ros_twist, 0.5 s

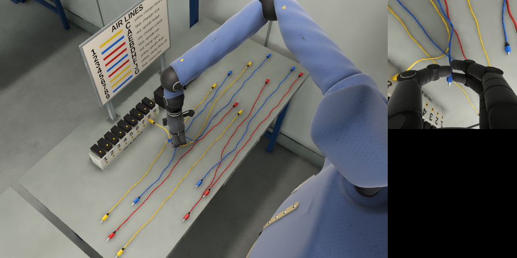R 706 -152 943, -4 7 -100, -87 49 7, 0, tips 0 -13 158, 15 5 159, -15 10 160. Base. Camera 125 410 2230, 36 -42 -83, -76 -65 0

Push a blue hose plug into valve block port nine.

twist: {linear: {x: 0.117, y: -0.095, z: -0.003}, angular: {x: 0.15, y: 0.05, z: -1.07}}
gripper: {position: 0.000}
thumb: {thumb_x: 0.000, thumb_y: 0.000, thumb_z: 0.000}
index: {index_x: 0.000, index_y: 0.000, index_z: 0.000}
middle: {middle_x: 0.000, middle_y: 0.000, middle_z: 0.000}
cmd_vel: {linear: {x: 0.000, y: 0.000}, angular: {z: 0.000}}
